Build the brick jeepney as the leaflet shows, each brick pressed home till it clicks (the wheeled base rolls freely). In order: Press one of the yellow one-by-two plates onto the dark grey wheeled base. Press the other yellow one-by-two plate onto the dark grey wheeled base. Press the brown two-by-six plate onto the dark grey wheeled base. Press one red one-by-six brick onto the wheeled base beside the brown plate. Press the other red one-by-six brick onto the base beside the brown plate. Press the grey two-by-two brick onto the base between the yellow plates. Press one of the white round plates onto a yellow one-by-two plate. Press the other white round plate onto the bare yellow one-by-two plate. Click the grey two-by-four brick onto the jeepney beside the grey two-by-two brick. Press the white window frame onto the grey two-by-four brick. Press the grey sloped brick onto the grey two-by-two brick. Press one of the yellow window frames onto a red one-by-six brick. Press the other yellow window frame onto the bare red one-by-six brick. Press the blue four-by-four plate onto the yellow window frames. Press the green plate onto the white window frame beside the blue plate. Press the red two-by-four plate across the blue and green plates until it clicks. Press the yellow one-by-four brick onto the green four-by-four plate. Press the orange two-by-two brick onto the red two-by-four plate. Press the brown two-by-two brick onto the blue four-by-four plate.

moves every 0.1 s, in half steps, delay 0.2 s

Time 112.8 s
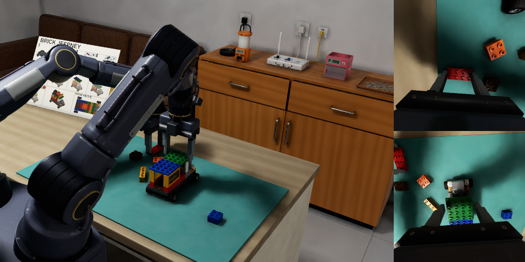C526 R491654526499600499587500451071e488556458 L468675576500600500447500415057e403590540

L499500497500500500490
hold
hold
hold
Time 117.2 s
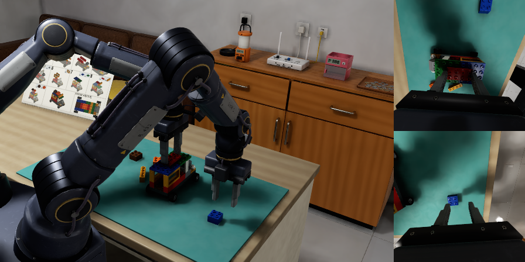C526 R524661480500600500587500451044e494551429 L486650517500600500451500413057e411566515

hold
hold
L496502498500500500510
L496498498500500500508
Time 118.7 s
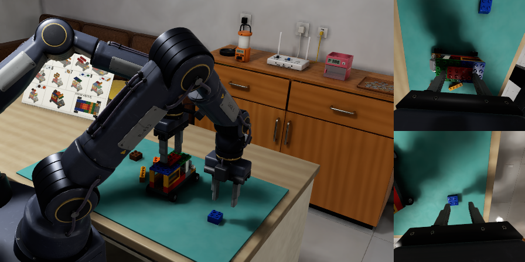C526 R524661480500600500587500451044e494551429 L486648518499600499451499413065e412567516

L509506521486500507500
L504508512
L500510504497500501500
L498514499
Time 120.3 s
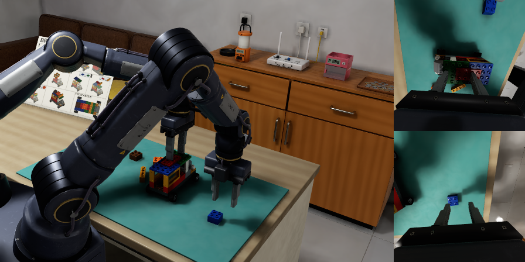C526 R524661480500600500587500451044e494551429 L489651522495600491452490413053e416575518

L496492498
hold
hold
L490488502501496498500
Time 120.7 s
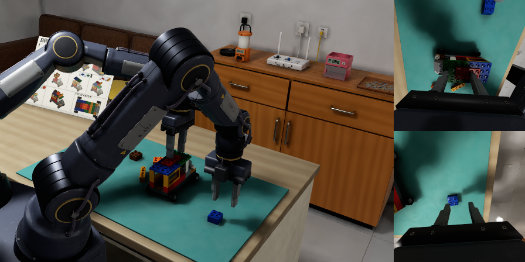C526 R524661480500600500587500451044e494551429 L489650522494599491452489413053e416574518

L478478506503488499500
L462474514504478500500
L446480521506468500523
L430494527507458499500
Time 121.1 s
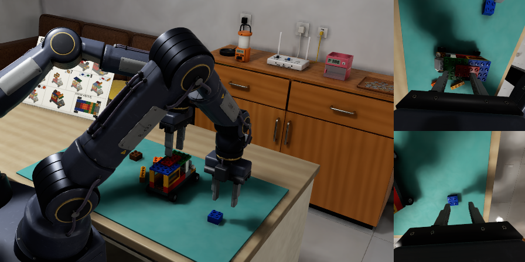C526 R524661480500600500587500451044e494551429 L486647523495600492457491410053e411569518

L420512530508452497500
L423538529508454497500
L436560523507462499500
L456574516504474500500
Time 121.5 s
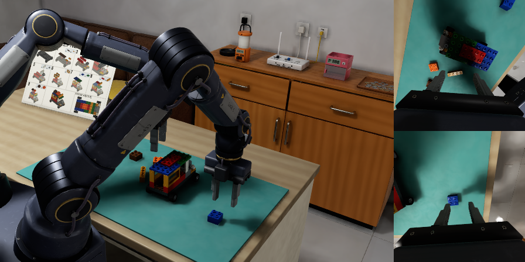C526 R524661480500600500587500451044e494551429 L473647528498600496483496402075e401560520

L471576512503482499500
L488560504
L494538500
L498516499
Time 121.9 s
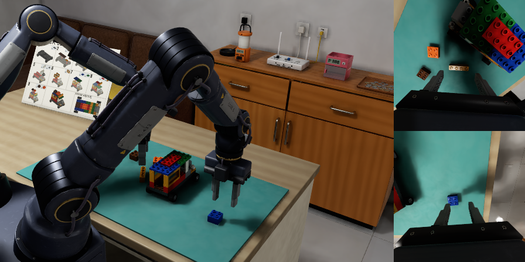C526 R524661480500600500587500451044e494551429 L463663533500600499506499400076e399561522

hold
hold
hold
hold
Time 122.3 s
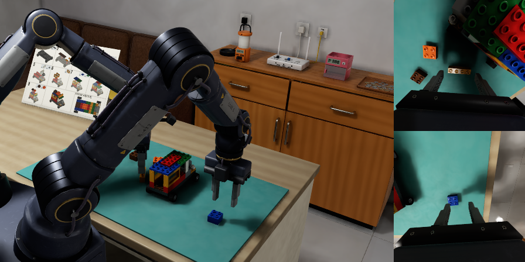C526 R524661480500600500587500451044e494551429 L463667532500600500505500400076e400562523

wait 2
L496518498
L496538498
L496538498
L498524499501498498460
L498510499501498498460
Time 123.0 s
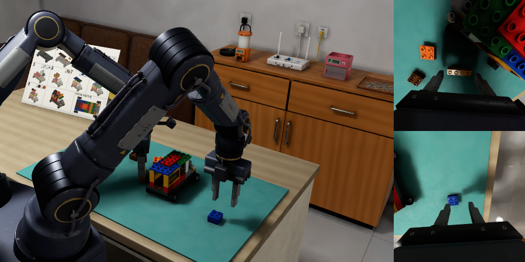C526 R524661480500600500587500451044e494551429 L463672532500600499505500400076e402565524

L496504498500500500460
L498500499
L498498499500500500460
L498498499500500500490
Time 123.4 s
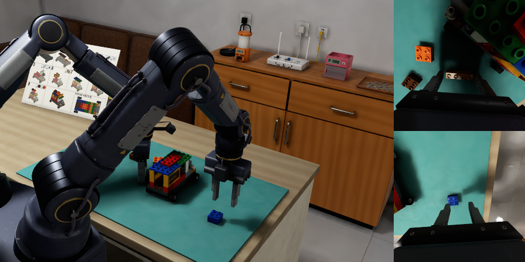C526 R524661480500600500587500451044e494551429 L463674532500600500506500400070e403565524

L498498499500500500490
L498498499500500500490
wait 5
L496474500
L498444499
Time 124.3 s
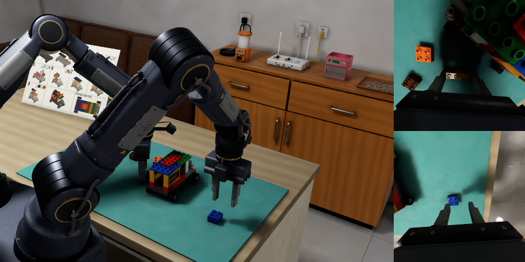C526 R524661480500600500587500451044e494551429 L463674532500600500506500400062e403565524

L505418498500494500500
L512406496500484500500
L526400494500470500500
L539406490500456500500
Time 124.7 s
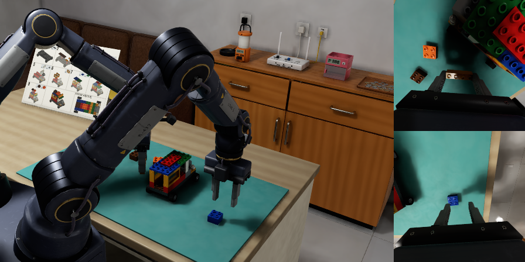C526 R524661480500600500587500451044e494551429 L464661532500600500509500400062e399559521

L553426487500444500500
L560450486500436500500
L564476486500432500500
L563494485500434500500
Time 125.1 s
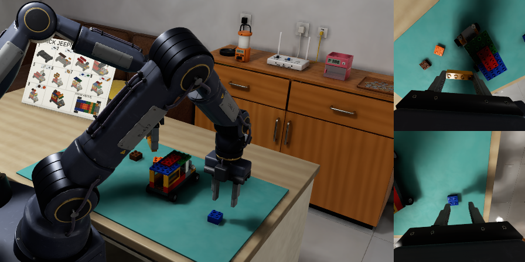C526 R524661480500600500587500451044e494551429 L474643530500600500543500410062e403557513

L556508486501440498500
L548516490501448498500
L532520492501464498500
L518518494500480500500
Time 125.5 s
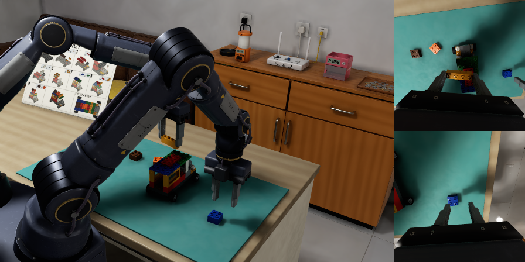C526 R524661480500600500587500451044e494551429 L486642527500600500577500436062e412563509

L507510499500490500500
L500504500
hold
hold
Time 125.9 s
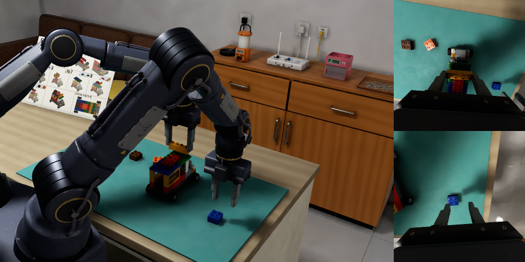C526 R524661480500600500587500451044e494551429 L491646526500600500587500452062e417568507

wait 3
L496506498
L495512496
L494512498
L496506498
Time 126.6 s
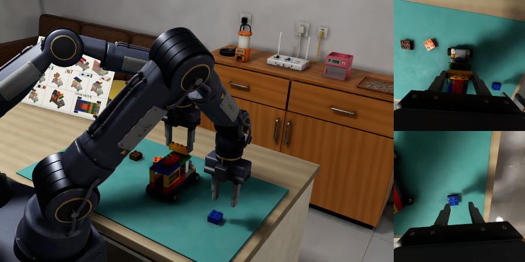C526 R524661480500600500587500451044e494551429 L491647526500600500587500451062e417568507

hold
L497500497
L495500496
hold
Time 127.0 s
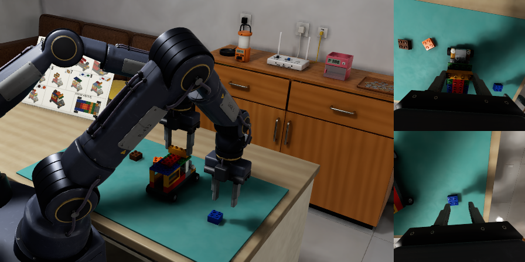C526 R524661480500600500587500451044e494551429 L491649526500600500587500451062e418569507

L496500500
L493502501
L496506500
L496510500
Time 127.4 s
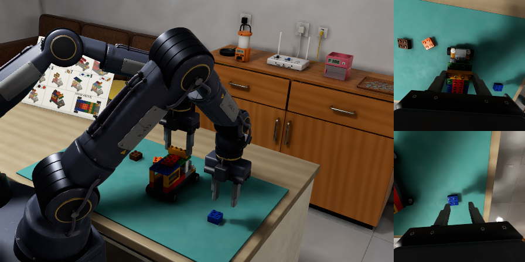C526 R524661480500600500587500451044e494551429 L491649526500600500587500451062e417568507

L496516500
L496520500
hold
hold
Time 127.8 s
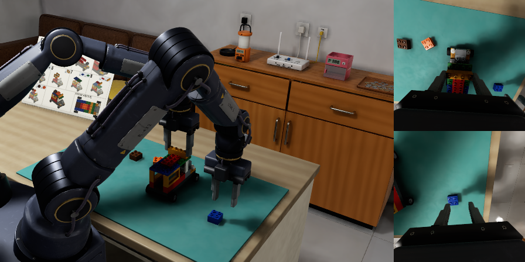C526 R524661480500600500587500451044e494551429 L491650526500600500587500451062e418569507

hold
L496506500500500500510
L496498500500500500508
L496496500
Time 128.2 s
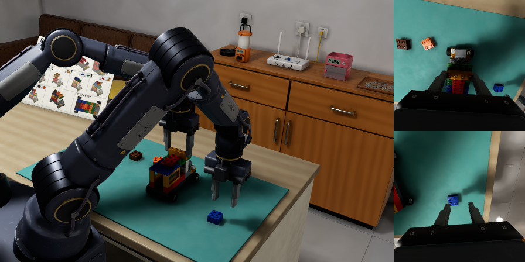C526 R524661480500600500587500451044e494551429 L491650526500600500587500451062e418569507

hold
L496496498
hold
hold
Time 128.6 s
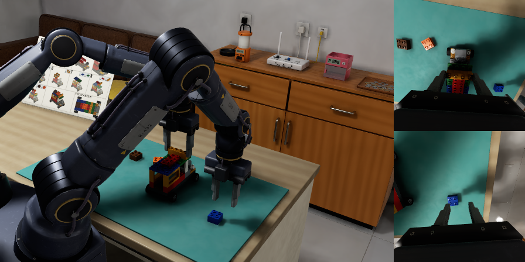C526 R524661480500600500587500451044e494551429 L490650526500600500587500451071e417568507

hold
L496482500
R496496500 L488466502
R490486509500498500500 L474462506e476476510
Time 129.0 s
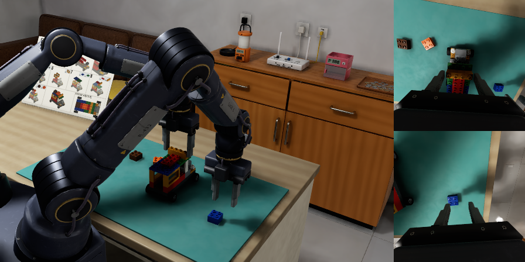C526 R524661480500600500587500451044e494551429 L490649526500600500587500451070e417568507

R483474521500496500500 L456470512500500500473e463466515
R470462542500492500500 L430478523
R458456560500486500500 L410488528
R444452578500482500500 L396500532
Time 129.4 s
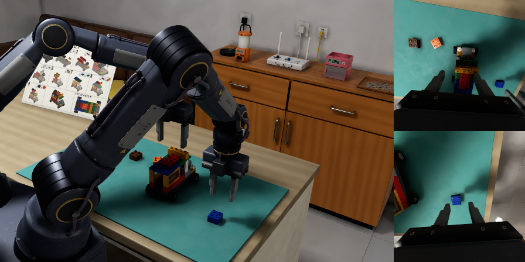C526 R521656485500600500589500454044e492550430 L482642529500600500587500451070e409560509

R434452590500482500500 L388510534
R430454596500480500500 L388518536
R428456600500478500500 L385526537
R428464600501478498500 L386532535
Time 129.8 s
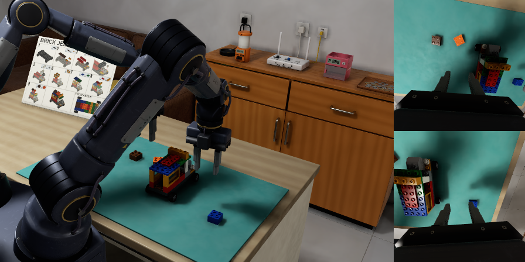C526 R507646504500600500594500467044e490549438 L459644536501600500587499451043e392549513

R431476597503480499500 L387534533
R429488598502480501500 L386536535
R430504596500480500500 L391536533
R431526597500480500500 L409534527
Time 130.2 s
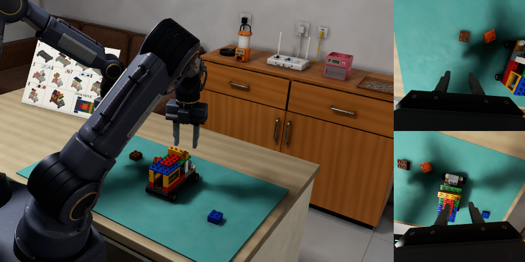C526 R494641523500600500598500480044e488551448 L437651543501600500587499451043e381546516

R431546597502480501500e486558596 L424532522
R439564583502482501500e485564587 L448526515
R453572565500486500500e484562576 L468520508
R468576545500490500500 L484510502
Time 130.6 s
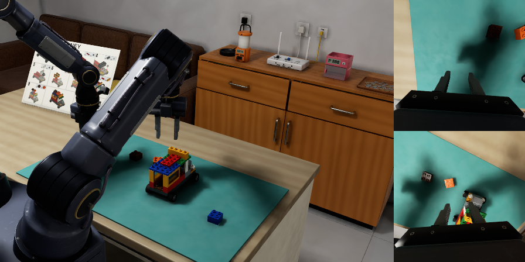C526 R479648544500600500600500495044e485560468 L419659548501600500587499451043e371545519

R482570527503494499500 L496502500
R491552511
R497532501
R499516497
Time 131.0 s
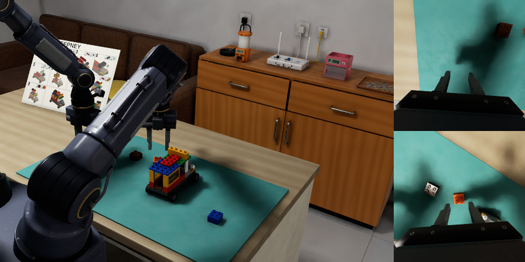C526 R473664553500600500600500502044e481573482 L416661549500600500587500451043e370545520

hold
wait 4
L502498496
hold
hold
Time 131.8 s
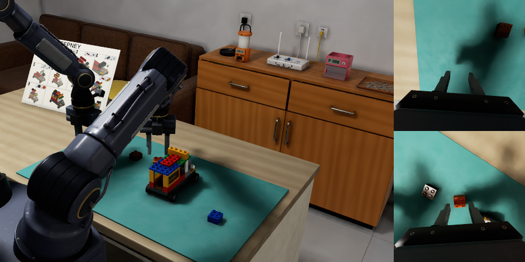C526 R473667553500600500600500502044e482574482 L416661549500600500587500451043e370545520

hold
R501520498
R501538498
R501536498
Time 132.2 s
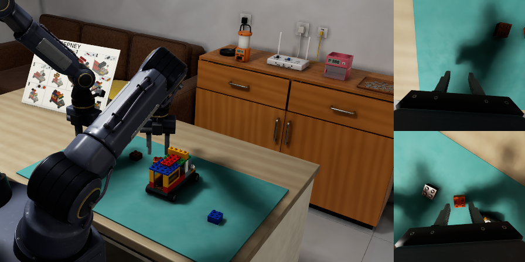C526 R473667553500600500600500502044e482575483 L416661549500600500587500451043e370545520

R499522497500500500460
R499510497500500500460
R499506497500500500460
R501500498500500500460
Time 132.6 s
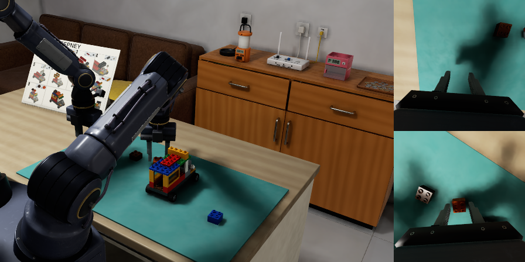C526 R473674553500600500600500502044e482577485 L416661549500600500587500451043e370545520

R501498498500500500490
R499498497500500500490
R499498497500500500490
hold
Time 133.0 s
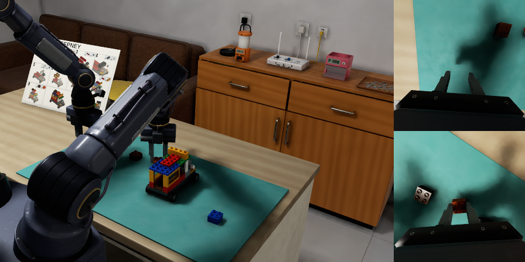C526 R473674553500600500600500502031e482578485 L416661549500600500587500451043e370545520

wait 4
R498474499
R498444499
R500418496502502501500
R503402488500504500500
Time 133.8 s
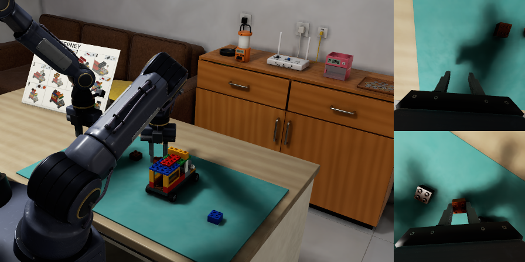C526 R473671553500600500600500502031e482575483 L416661549500600500587500451043e370545520

R510398472500510500500e503450456
R516398450500520500500e508442440
R526412422500532500500e511434422
R532426403500540500500
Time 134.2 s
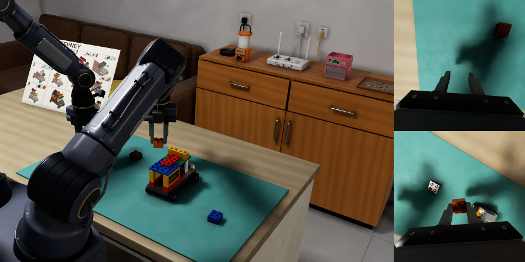C526 R475650549500600501600500496031e482563473 L416661549500600500587500451043e370545520

R536456394500544500500
R534486397497544501500
R529518415497536501500 L500500500
R522540438498526499500
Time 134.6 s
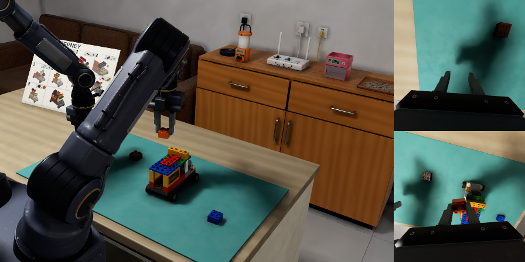C526 R481638531500600501596500471031e483552457 L416661549500600500587500451043e370545520

R511540463500514500500
R503528482500506500500
R500512494
hold
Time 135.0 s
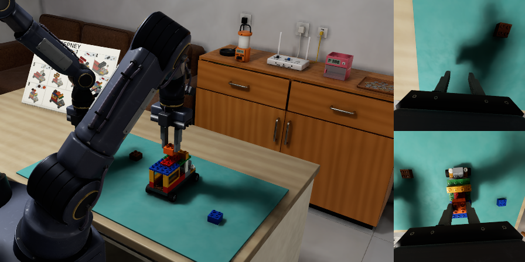C526 R486645517500600500587500451031e484548448 L416661549500600500587500451043e370545520

hold
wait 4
R498506499
R497514501
R497512501
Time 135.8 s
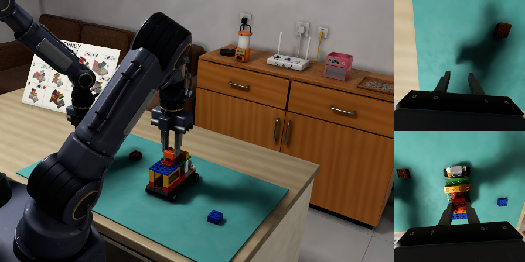C526 R486646517500600500587500451031e484549449 L416661549500600500587500451043e370545520

R495504502
R496504500
R498510499
R496516498
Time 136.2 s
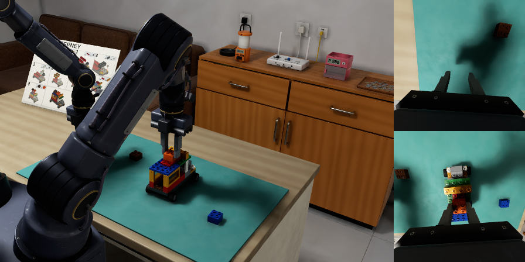C526 R486648517500600500587500451031e484549450 L416661549500600500587500451043e370545520

R497518497499500502500
R497516497
hold
hold
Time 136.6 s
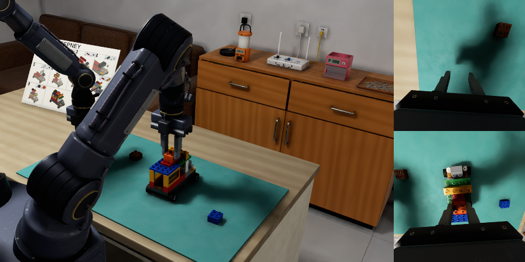C526 R486649518501600500587500451031e485550450 L416661549500600500587500451043e370545521

R497506497499500502510
R497498497499500502509
R496496498
hold
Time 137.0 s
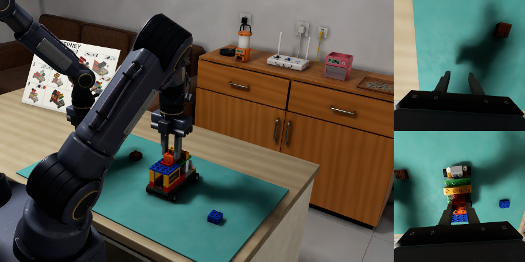C526 R486649517500600500587500451031e485550450 L416661549500600500587500451043e370545521

hold
R499496497
hold
hold
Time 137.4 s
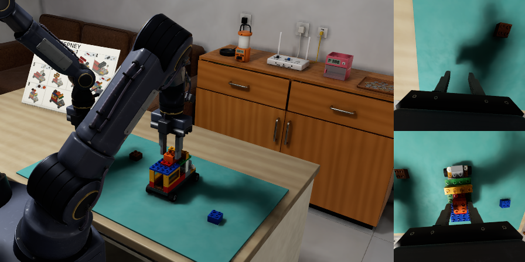C526 R485648518500600500587500451040e484549450 L416661549500600500587500451043e370545520

hold
R502486496 L510502502500502500500
R503474493 L527506507
R514468482 L552510515500502500500
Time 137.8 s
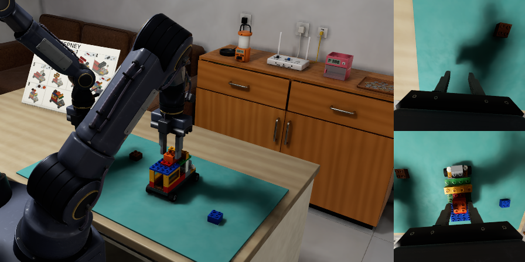C526 R486647517500600500587500451040e484549449 L417661550500600500587500451043e371545521

R526470468500500500540 L575510523500504500500
R540476450500500500540 L598512530502506501500
R554484434500500500540 L610512533502506501500
R566492419500500500540 L605512533500506500500
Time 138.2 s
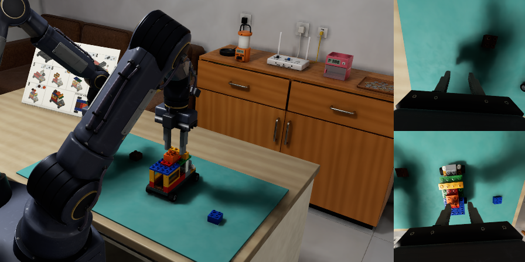C526 R490641513500600500587500451040e484547444 L429663554500600500586500449043e378550524

R570500414500500500540 L586510527501504498500
R569506412500500500535 L560510518501502498500
R572510411 L537508511501502498500
R570514414 L513504505
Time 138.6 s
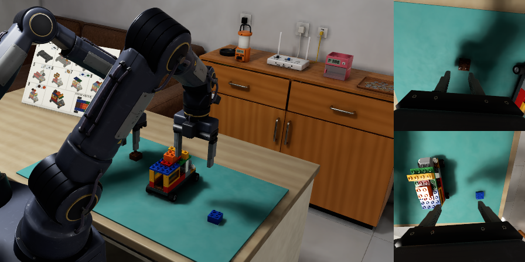C526 R506641493499600500587501451104e483543429 L452666561499600500584500446043e395563528

R567516417
R558516429 L497498501
R545514443
R532512459
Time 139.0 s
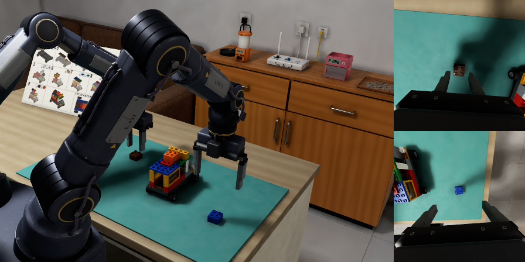C526 R521644476499600500587501451110e483543422 L454667561500600500584500445043e397565529

R518510477 L498498499
hold
R499500497
hold
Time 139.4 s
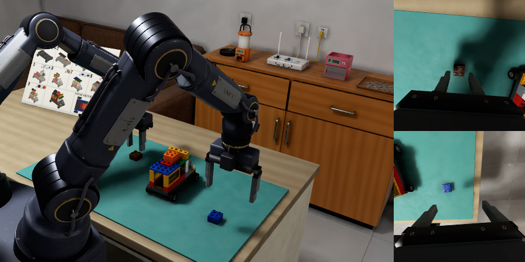C526 R526647470499600500587501451110e484544421 L454667561500600500584500445043e397565529

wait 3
R496498500 L496498500
hold
R497498501
hold
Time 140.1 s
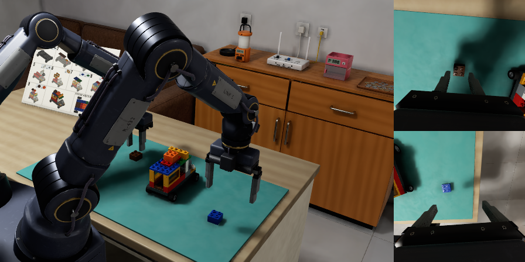C526 R526647470499600500587501451110e484544421 L454667561500600500584500445043e397564529

hold
L497520501
L496538500
L496536500
L498522499500500500460
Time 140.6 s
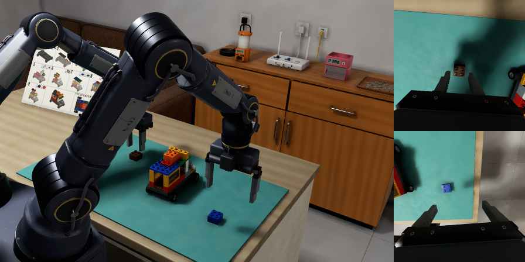C526 R526647470500600500587500451110e484544421 L453669562500600500584500445043e398566530

L498510499500500500460
L498504499500500500460
hold
L498500499500500500469
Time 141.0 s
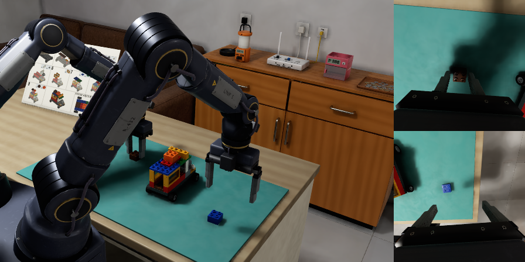C526 R526647470500600500587501451110e484544421 L453674562500600500584500445038e399568530

hold
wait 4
L502478490
L507456479
L516436461501498498500
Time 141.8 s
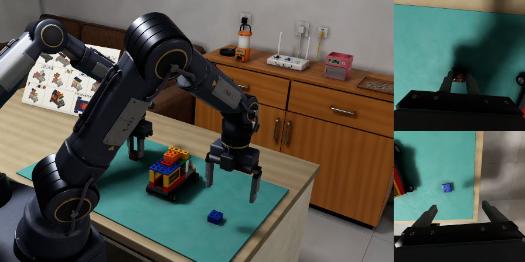C526 R526647471500600500587500451110e484544421 L453674562500600500584500445030e399567530

L523426445
L533418425500498500500
L540416410
L544418399499496502500
